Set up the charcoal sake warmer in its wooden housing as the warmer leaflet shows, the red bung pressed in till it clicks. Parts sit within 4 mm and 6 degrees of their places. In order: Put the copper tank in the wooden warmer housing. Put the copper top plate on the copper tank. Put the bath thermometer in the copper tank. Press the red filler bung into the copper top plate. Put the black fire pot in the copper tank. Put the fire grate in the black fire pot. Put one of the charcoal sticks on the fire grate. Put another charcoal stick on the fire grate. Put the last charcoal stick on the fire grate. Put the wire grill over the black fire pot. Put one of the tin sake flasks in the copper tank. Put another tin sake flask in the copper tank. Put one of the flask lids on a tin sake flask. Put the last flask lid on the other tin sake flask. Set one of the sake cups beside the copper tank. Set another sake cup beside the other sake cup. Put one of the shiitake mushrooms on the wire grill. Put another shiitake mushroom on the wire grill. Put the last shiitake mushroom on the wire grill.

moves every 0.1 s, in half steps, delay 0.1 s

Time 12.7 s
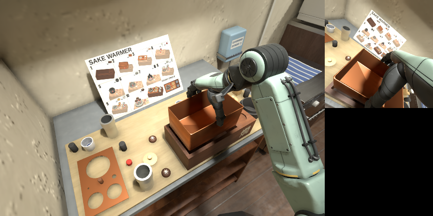C546 R529610352500600500451501587115t519483644i527634643m505634645r484634642e573603264

R502512499
R501528497
R501544497
R501556497
R502558499r500490503
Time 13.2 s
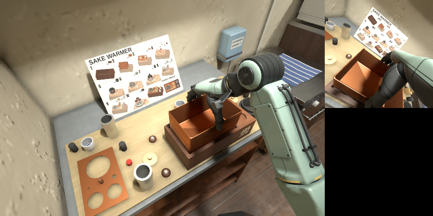C546 R529617353500600499451501587115t519483644i527634643m505634645r484634642e574603260

R502554499
R499546498
R499530498
R501516497
R502504499
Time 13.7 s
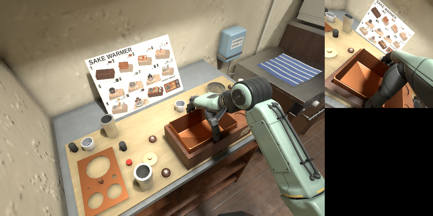C546 R529632352500600499451501587115t519483644i527634643m505634645r484634642e577604253

hold
R500498500
hold
R500496500
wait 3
Rt497525504i500485505m501491502r501491503
R500502500t499510502i500494502m500496501r500496501
Rt500499500i500500499m500501500r500501500
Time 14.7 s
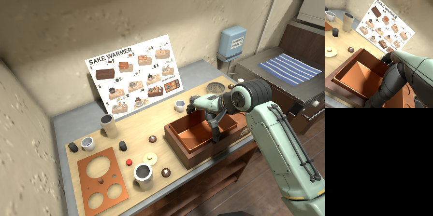C546 R529632352500600500451500587115t519483644i527634643m505634645r484634642e577604253

R500502500500498500500i500500499
Rt500499499i500500499m500501499r500501499
R501500497i500501500
R501500497t499499499i500503499m500502498r500502498
Rt499495497i500506496m500505496r500506495
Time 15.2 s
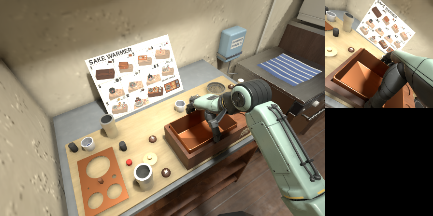C546 R529633353500600500451500587115t520480643i527636641m505636644r484635641e577604253

Rt500492495i500506495m500505496r500507495
Rt502493496i500504497m500503498r500505496
R500496500t499497498i500501500r500501499
R500478500t500499499i500498502
R500456500
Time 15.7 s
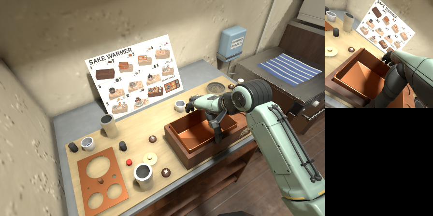C546 R529632352500600500450500587115t520472639i527643637m505641640r484642636e577604253

R500446500
R500452500
R499470503
hold
hold
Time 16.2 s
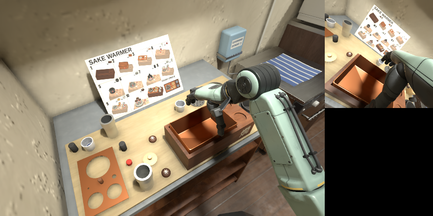C546 R529621353500600500450500587115t520472638i527641639m505641640r484642636e575603257

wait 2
Rt500501501i499498502m500492502r500498501
Rt503505504i496493505m500461500r499478504
Rt499512508i494488508m501425477r500428491
Rt498513508i494487507m502426453r502414460
Rt502511506m503454453r504437442
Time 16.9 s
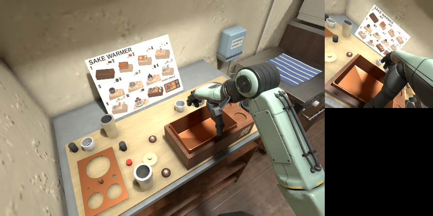C546 R529621353500600500450500587115t521477642i523635644m505598639r483611640e575603258

Rt500505502m502485472
Rt500502501i499498501m501497490r501496480
Rm500499496r500500493
Rr500500497
R497498497t500501500i500499500m500500499
